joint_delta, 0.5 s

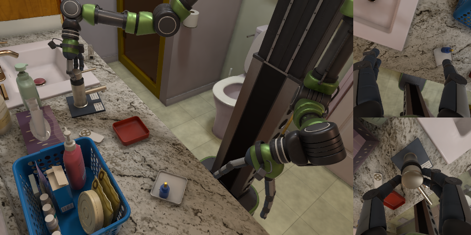R joints 30 32 66 37 -91 101, 615 -465 175, -3 -3 -100, -63 -78 5, 39, tips 0 -29 145, 12 27 147, -12 27 146. L joints 26 -5 118 49 -100 87, 478 299 216, 34 0 -94, 24 -97 9, 126, tips 0 75 145, 12 -74 147, -12 -74 147. Torso joints 831. Base. Camera 885 431 776, -52 -53 -67, -78 61 13

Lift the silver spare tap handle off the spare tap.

R501499527501479515480t500528489i500477493m500478493 L501499501501499499500 B500500500
